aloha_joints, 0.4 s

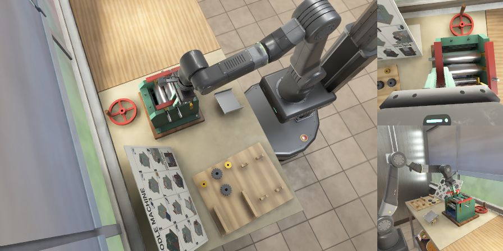R joints -2 28 69 -1 61 3, 654 -45 223, 37 0 -93, -1 -100 0, 18. Torso joints 291. Base. Camera 729 362 1144, -9 -30 -95, -93 37 -3
[-0.040, 0.486, 1.211, -0.017, 1.063, 0.054, 0.16, 0.291, 0.000, 0.000, 0.000]

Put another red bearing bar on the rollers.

[-0.044, 0.487, 1.230, -0.026, 1.038, 0.060, 0.00, 0.291, 0.000, 0.000, 0.000]
